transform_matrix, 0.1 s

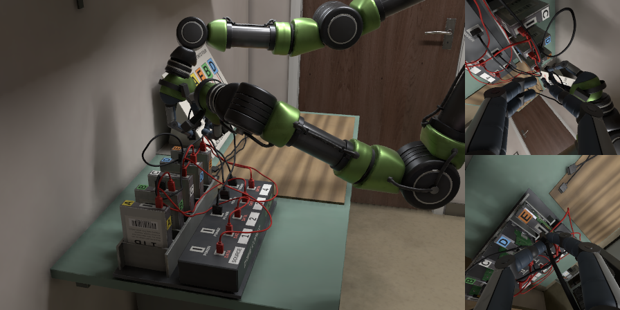R 732 60 211, -18 -7 -98, -64 -75 17, 11, tips 0 -1 142, 12 13 144, -12 42 147. L 654 170 287, 41 -65 -65, 72 -21 66, 19, tips 0 19 145, 12 -17 147, -12 -17 147. Base. Camera 318 1142 690, 24 -87 -43, -96 -26 -2
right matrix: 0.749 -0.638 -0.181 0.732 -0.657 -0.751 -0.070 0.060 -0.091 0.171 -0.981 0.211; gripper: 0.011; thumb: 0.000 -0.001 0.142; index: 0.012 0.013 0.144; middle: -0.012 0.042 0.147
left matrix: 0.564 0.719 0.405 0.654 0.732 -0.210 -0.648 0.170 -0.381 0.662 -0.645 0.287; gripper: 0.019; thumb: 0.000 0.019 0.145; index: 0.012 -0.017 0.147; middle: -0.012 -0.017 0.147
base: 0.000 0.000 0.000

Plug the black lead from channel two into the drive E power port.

right matrix: 0.748 -0.639 -0.178 0.732 -0.657 -0.750 -0.069 0.060 -0.089 0.169 -0.982 0.199; gripper: 0.000; thumb: 0.000 0.021 0.128; index: 0.012 -0.016 0.127; middle: -0.012 0.043 0.146
left matrix: 0.564 0.719 0.405 0.654 0.732 -0.210 -0.648 0.171 -0.381 0.662 -0.645 0.287; gripper: 0.020; index: 0.012 -0.018 0.147; middle: -0.012 -0.018 0.147
